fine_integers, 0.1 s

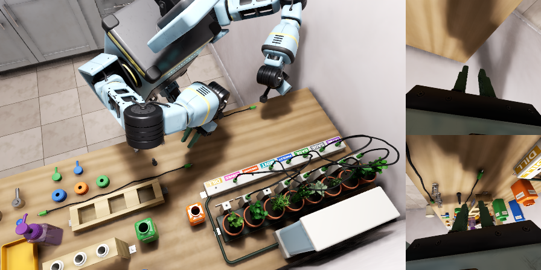R 361 -180 980, -2 -67 -74, 100 -4 0, 23. L 467 305 956, 13 65 -75, -98 21 1, 23. Base. Camera 685 -471 1833, -31 36 -88, 73 68 2
36134,-18014,97999,18313,17647,-7033,2331,46707,30523,95592,-15791,19550,6102,2329,0,0,0

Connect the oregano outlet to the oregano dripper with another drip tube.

36142,-18029,97987,18319,17634,-7023,2331,46684,30518,95603,-15803,19553,6100,2329,-1046,-213,-215
